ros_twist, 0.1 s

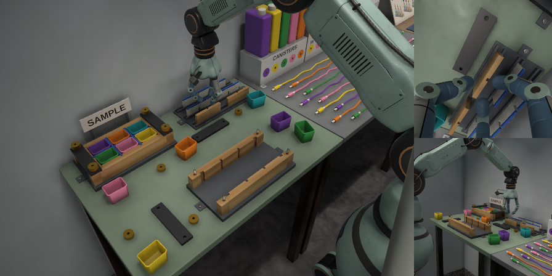R 589 -12 880, -1 0 -100, 100 -2 -1, 30, tips 0 -23 146, 20 12 146, -20 11 146. Base. Camera -93 534 1496, 59 -46 -67, -65 -76 -5

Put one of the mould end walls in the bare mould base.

twist: {linear: {x: 0.025, y: -0.016, z: -0.046}, angular: {x: 0.00, y: 0.00, z: 0.00}}
gripper: {position: 0.031}
thumb: {thumb_x: 0.000, thumb_y: 0.000, thumb_z: 0.000}
index: {index_x: 0.000, index_y: 0.000, index_z: 0.000}
middle: {middle_x: 0.000, middle_y: 0.000, middle_z: 0.000}
cmd_vel: {linear: {x: 0.000, y: 0.000}, angular: {z: 0.00}}
